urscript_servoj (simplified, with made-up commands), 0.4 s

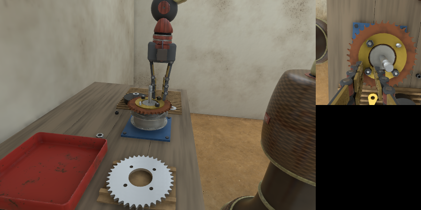R joints -13 26 33 82 0 39 -94, 622 141 129, 0 0 -100, 96 29 0, 22. Torso joints 290. Camera 465 744 356, 23 -89 -40, -96 -28 6
servoj([-0.2307, 0.4466, 0.5751, 1.4328, 0.0074, 0.6854, -1.6418])
rq_move(213)
set_torso([0.290])

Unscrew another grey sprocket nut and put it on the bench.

servoj([-0.2299, 0.4437, 0.5760, 1.4366, 0.0085, 0.6806, -0.6666])
